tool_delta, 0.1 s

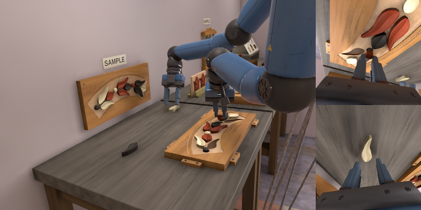R 39 322 1068, -15 90 -42, 94 0 -34, 39. L 204 308 853, 12 90 42, -97 1 26, 17. Base. Camera 366, -2 30 96, 100 7 0

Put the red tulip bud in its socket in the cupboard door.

R500500500 L496500506501499502483 B500500500
